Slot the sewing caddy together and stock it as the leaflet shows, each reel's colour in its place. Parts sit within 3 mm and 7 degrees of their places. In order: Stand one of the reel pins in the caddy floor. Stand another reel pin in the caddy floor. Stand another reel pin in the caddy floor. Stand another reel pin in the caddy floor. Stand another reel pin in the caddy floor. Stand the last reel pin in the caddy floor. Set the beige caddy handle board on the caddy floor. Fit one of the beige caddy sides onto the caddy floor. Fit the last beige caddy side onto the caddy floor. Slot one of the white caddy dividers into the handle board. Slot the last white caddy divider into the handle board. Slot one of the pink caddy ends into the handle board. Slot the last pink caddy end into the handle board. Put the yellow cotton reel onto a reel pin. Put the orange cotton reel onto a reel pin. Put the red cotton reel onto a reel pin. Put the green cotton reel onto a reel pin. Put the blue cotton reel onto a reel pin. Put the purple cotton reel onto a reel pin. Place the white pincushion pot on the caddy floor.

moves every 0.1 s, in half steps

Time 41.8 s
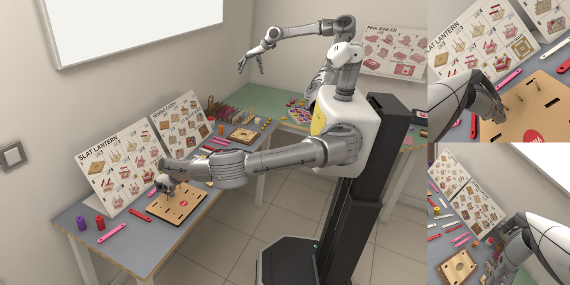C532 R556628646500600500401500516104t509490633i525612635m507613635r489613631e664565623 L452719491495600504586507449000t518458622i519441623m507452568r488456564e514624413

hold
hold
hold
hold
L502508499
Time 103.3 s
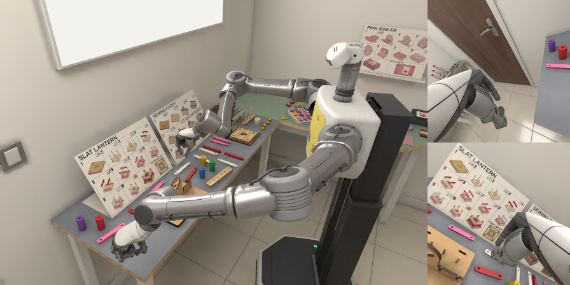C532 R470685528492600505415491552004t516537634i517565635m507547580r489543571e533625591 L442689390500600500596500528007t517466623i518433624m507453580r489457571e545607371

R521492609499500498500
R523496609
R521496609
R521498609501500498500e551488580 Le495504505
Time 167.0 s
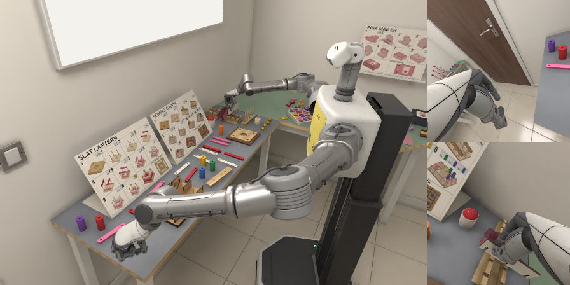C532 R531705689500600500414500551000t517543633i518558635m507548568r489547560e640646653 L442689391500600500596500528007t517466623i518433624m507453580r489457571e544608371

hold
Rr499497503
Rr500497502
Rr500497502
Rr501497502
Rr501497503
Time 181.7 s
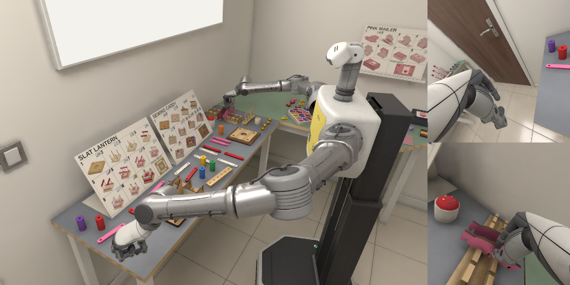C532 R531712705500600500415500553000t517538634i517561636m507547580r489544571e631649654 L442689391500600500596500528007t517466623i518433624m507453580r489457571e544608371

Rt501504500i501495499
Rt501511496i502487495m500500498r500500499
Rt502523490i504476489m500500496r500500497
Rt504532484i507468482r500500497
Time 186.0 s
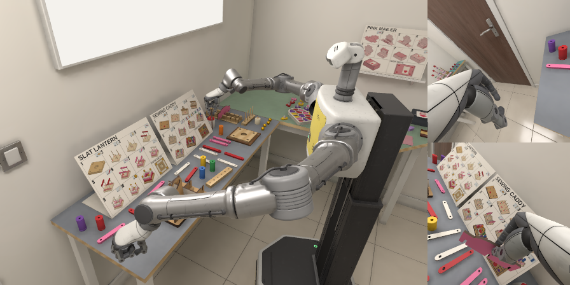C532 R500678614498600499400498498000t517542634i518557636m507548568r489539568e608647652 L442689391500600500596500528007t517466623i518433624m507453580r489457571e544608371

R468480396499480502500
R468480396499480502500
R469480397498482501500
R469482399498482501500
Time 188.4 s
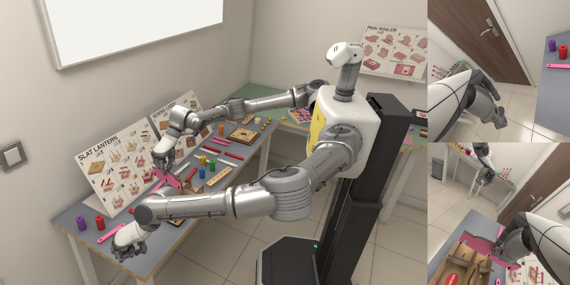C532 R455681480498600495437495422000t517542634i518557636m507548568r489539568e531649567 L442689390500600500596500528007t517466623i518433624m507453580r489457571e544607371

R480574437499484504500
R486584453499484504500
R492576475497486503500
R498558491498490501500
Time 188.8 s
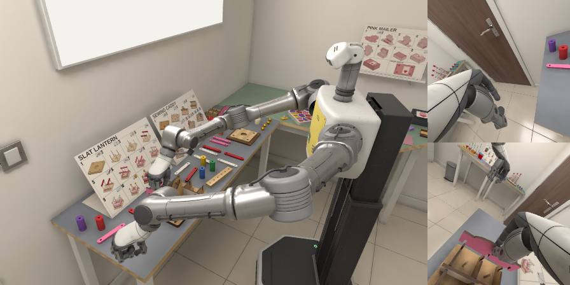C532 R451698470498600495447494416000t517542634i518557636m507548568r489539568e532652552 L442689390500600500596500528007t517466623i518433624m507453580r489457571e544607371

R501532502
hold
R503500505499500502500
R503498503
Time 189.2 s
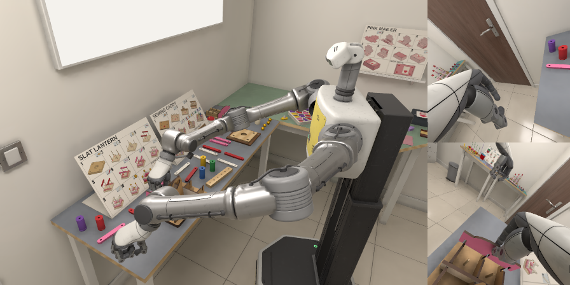C532 R451701470498600494448494415000t517542634i518557636m507548568r489539568e533654551 L442689390500600500596500528007t517466623i518433624m507453580r489457571e544607371

R503500503
R503508505498502501500
R503518505497502503500
R503526505
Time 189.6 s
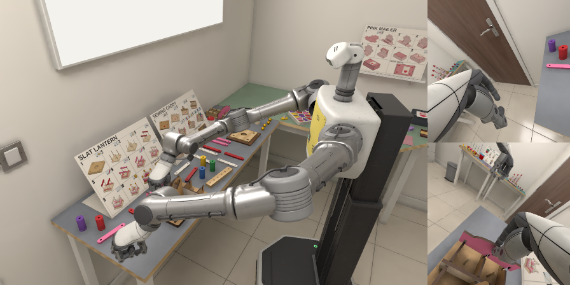C532 R451704470496600493447492415000t517542634i518557636m507548568r489539568e533656551 L442689390500600500596500528007t517466623i518433624m507453580r489457571e544607371

R503528503
R504528501
R504524501e502500486
R504526501
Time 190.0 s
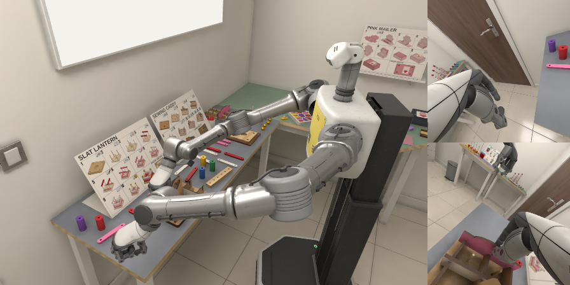C532 R451710470496600493447492415000t517542634i518557636m507548568r489539568e534658550 L442689390500600500596500528007t517466623i518433624m507453580r489457571e544607371

R503524503
R506514502
R503504503
hold
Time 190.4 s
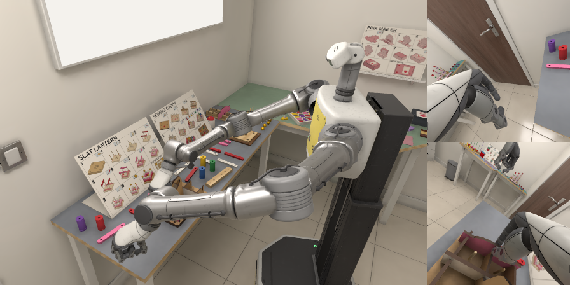C532 R451713470496600493447492415000t517542634i518557636m507548568r489539568e535659549 L442689390500600500596500528007t517466623i518433624m507453580r489457571e544607371

hold
Rt505524490i505475488r500498502
Rt502508497i502491497r500499501
Rt500499500i500501500r500501499
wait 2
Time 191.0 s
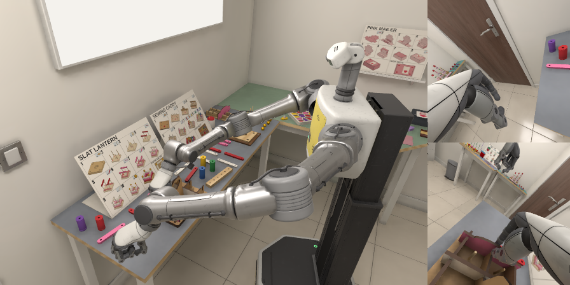C532 R451713470496600493447492415000t517539634i518559636m507548568r489539568e535659549 L442689390500600500596500528007t517466623i518433624m507453580r489457571e544607371

Rt500500499i500500499
Rt500498500i500503500
Rt499495500i499508500m500499503r500501501
Rt499495500m500499505r500502502
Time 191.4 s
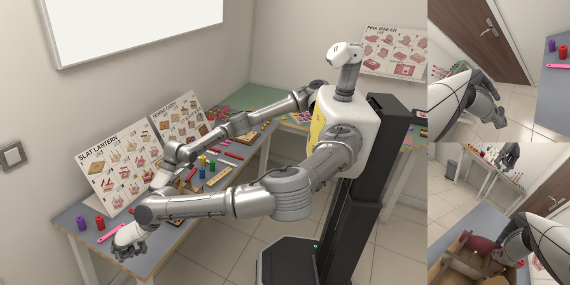C532 R451714470496600493447492415002t516537634i518562636m507548568r489540568e535659549 L442689390500600500596500528007t517466623i518433624m507453580r489457571e544607371

Rt500498500i499504500m500499508r500503503
Rm500499506
Rm500501504r500502501
Rm500500502
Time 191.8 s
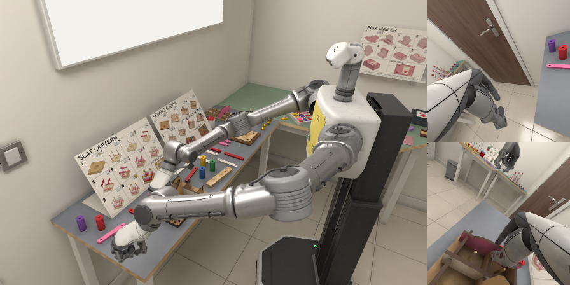C532 R451714470496600493447492415006t516535634i517566636m507547576r489543571e535659549 L442689390500600500596500528007t517466623i518433624m507453580r489457571e544607371

Rm500500502
Rm500500502
Rm500500502
Rm500500502
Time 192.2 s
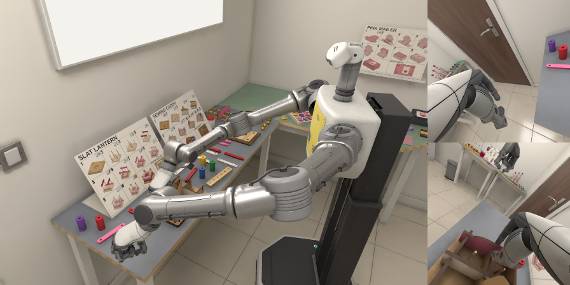C532 R451714470496600493447492415006t516535634i517566636m507547579r489543571e535659549 L442689390500600500596500528007t517466623i518433624m507453580r489457571e544607371

R505496503
R507496506
hold
hold
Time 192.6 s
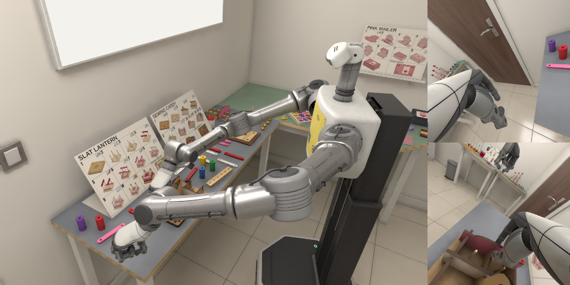C532 R451713471496600493447492416005t516535634i517566636m507547580r489543571e535660550 L442689390500600500596500528007t517466623i518433624m507453580r489457571e544607371

hold
R504470501
R505442505500502500500
R506422522500510500500
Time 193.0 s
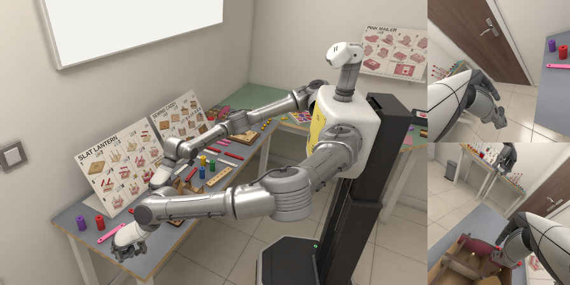C532 R451708471496600493447492416005t516535634i517566636m507547580r489543571e534658552 L442689390500600500596500528007t517466623i518433624m507453580r489457571e544607371

R509416544501516498500
R514424566501516498500
R517438583501516498500
R518452596501518498500
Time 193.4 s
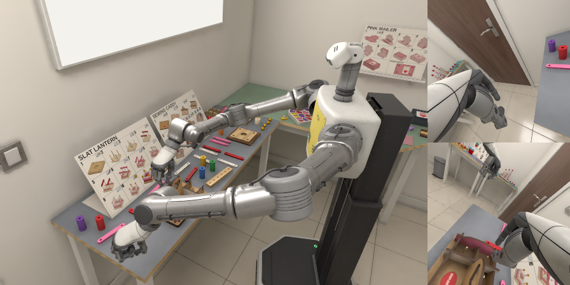C532 R453692484495600494437493423005t516535634i517566636m507547580r489543571e534656568 L442689390500600500596500528007t517466623i518433624m507453580r489457571e544607371

R519462600501518498500e512498586
R520470603501518498500
R520476605501518498500
R522480605499518498500
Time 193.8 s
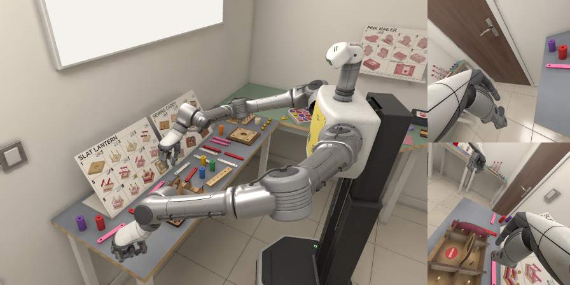C532 R457685506495600495426493433005t516535634i517566636m507547580r489543571e538657588 L442689390500600500596500528007t517466623i518433624m507453580r489457571e544607371

R524484606501518496500
R524488606501518496500
R524492606501518498500
R525492608501518498500
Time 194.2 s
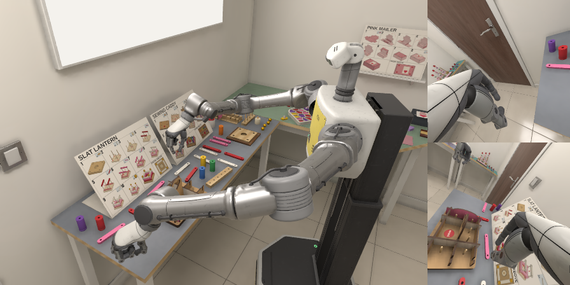C532 R462682528495600495418493443005t516535634i517566636m507547580r489543571e546659605 L442689390500600500596500528007t517466623i518433624m507453580r489457571e544607371

R528494607501518496500
R528496607501518498500
R526498604501518498500
R526500604501518498500
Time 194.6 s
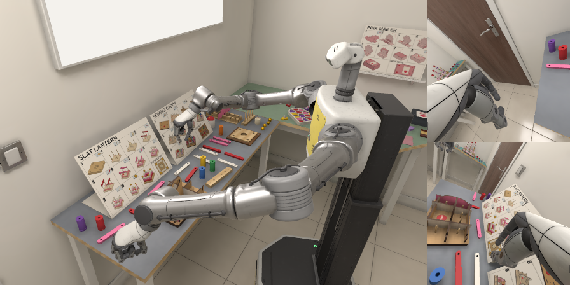C532 R467681548495600496412494454005t516535634i517566636m507547580r489543571e557659620 L442689390500600500596500528007t517466623i518433624m507453580r489457571e544607371

R528500605501518498500e551488559
R530502605501518498500e552486555
R530500605501518498500
R530502605501518498500
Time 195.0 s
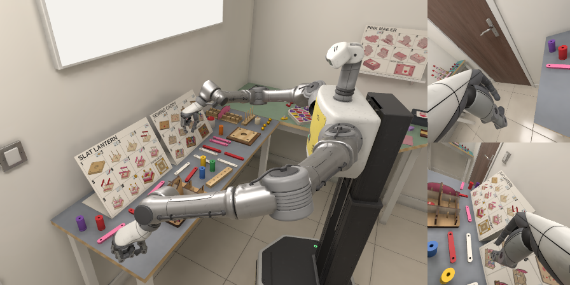C532 R474682574496600496405495468005t516535634i517566636m507547580r489543571e570657632 L442689390500600500596500528007t517466623i518433624m507453580r489457571e544607371

R529502603501518498500
R531504603501518498500
R532506604502518499500
R533506602502518499500
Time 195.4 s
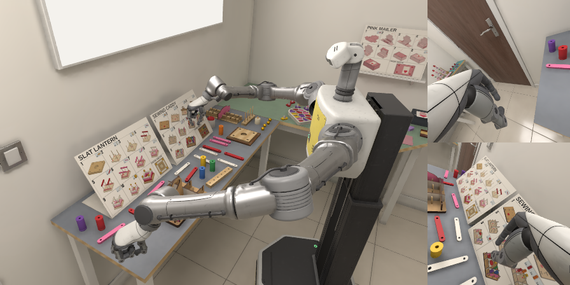C532 R480683596496600497402496481005t516535634i517566636m507547580r489543571e584655642 L442689390500600500596500528007t517466623i518433624m507453580r489457571e544608371

R531506601501518498500
R533508602501520498500
R533508600501520498500
R535508602502518499500
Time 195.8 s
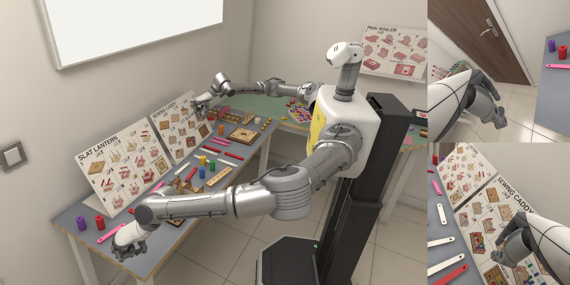C532 R486684616497600498400497494005t516535634i517566636m507547580r489543571e597652648 L442689391500600500596500528007t517466623i518433624m507453580r489457571e544608371

R535510602502518499500
R535510600500518500500
R535510600500518500500
R538510599502518499500
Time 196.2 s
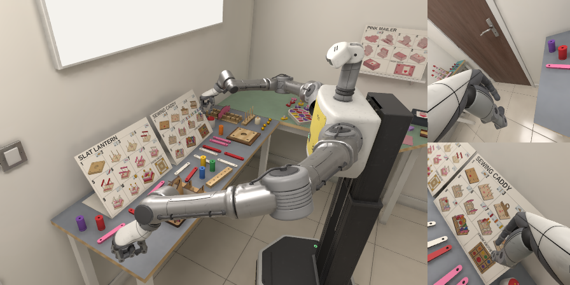C532 R494687640497600498400497509005t516535634i517566636m507547580r489543571e609647652 L442689391500600500596500528007t517466623i518433624m507453580r489457571e544608371

R538512599502518499500
R538512599501518498500
R538512599501520498500
R538512597502520501500
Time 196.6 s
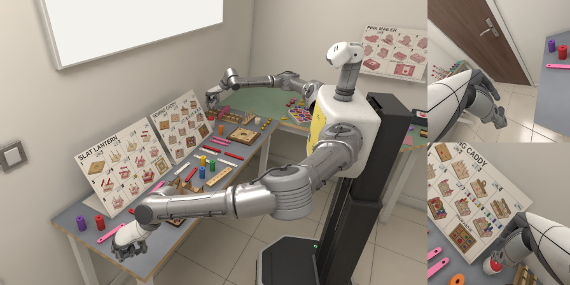C532 R502690662498600499403499523005t516535634i517566636m507547580r489543571e617644654 L442689391500600500596500528007t517466623i518433624m507453580r489457571e544608371

R540514598502518499500e522486504
R541514596502518499500e514488504
R541516596502518501500e514494502
R541518594500518500500
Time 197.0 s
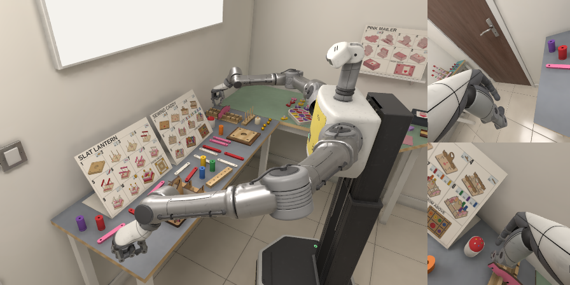C532 R511694684499600499407499536005t516535634i517566636m507547580r489543571e622641655 L442689391500600500596500528007t517466623i518433624m507453580r489457571e544608371

R541516594501518498500
R544518592502518499500
R541520586502518499500
R534522567502514499500
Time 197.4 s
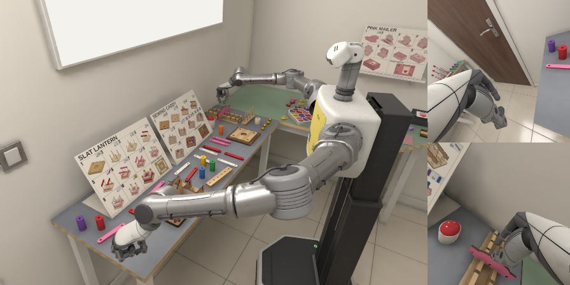C532 R520698704500600499412500548005t516535634i517566636m507547580r489543571e623641655 L442689391500600500596500528007t517466623i518433624m507453580r489457571e544608371

R525518548502510499500
R514510524502506501500
hold
hold
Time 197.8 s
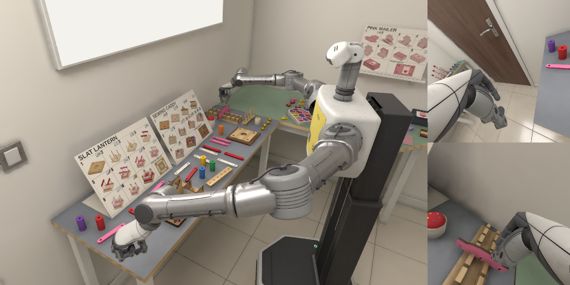C532 R523701711499600500415500552005t516535634i517566636m507547580r489543571e622643655 L442689391500600500596500528007t517466623i518433624m507453580r489457571e544608371

hold
R502498499
hold
R501498496
hold
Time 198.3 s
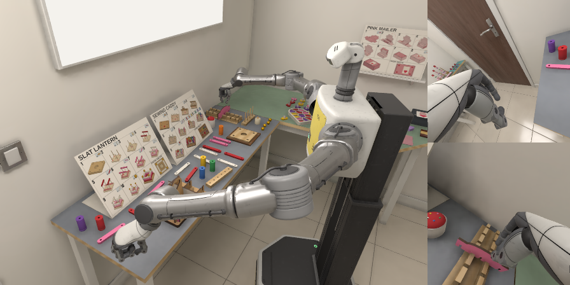C532 R523701711500600500415500552005t516535634i517566636m507547580r489543571e623643655 L442689391500600500596500528007t517466623i518433624m507453580r489457571e544608371

R501498496
hold
hold
hold
R503514497
